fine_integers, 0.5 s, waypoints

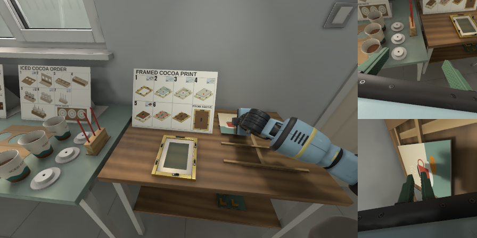R 640 -488 57, 70 -37 -61, -54 28 -79, 15. L 473 328 238, 67 -48 -56, -67 -72 -18, 110. Base. Camera 225 -30 472, 76 -28 -58, -35 -94 0
64026,-48813,5734,-12786,21145,-10498,1500,47267,32810,23797,23934,-10725,13661,11000,0,0,0

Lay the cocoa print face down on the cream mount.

59553,-47520,7368,-12646,20665,-10897,1500,47272,32801,23783,23943,-10723,13655,11000,-6,-11,1
